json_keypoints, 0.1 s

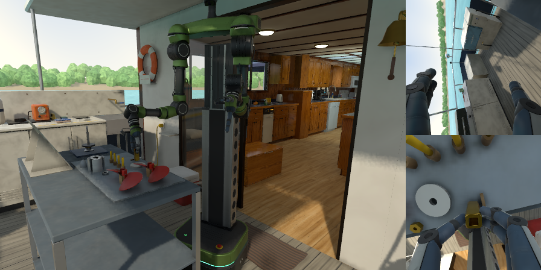R 435 -295 76, -1 0 -100, -50 -87 0, 21, tips 0 -19 145, 12 19 146, -12 19 146. L 495 313 331, 91 20 -37, -36 -8 -93, 126, tips 0 75 145, 12 -74 147, -12 -74 147. Base. Camera 1489 744 456, -86 -47 -20, -48 87 0
{"right": {"points": [435.3, -295.0, 196.4, 444.9, -277.0, 76.4, 424.3, -313.0, 76.5], "thumb": [0.0, -19.5, 144.9], "index": [11.5, 19.4, 146.1], "middle": [-11.5, 18.8, 146.4]}, "left": {"points": [386.5, 288.6, 375.5, 469.2, 307.2, 263.5, 521.7, 318.5, 399.3], "thumb": [0.0, 75.2, 145.4], "index": [11.5, -74.0, 146.6], "middle": [-11.5, -74.0, 146.6]}, "base": [0.0, 0.0, 0.000]}

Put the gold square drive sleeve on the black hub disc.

{"right": {"points": [434.7, -294.9, 216.9, 440.8, -283.4, 96.9, 427.6, -306.4, 96.9], "thumb": [0.0, -3.7, 138.8], "index": [11.5, 8.1, 142.0], "middle": [-11.5, 5.9, 141.7]}, "left": {"points": [386.3, 288.9, 375.6, 469.0, 307.3, 263.5, 521.5, 318.9, 399.4], "index": [11.5, -74.1, 146.5], "middle": [-11.5, -74.1, 146.5]}, "base": [0.0, -0.1, 0.000]}
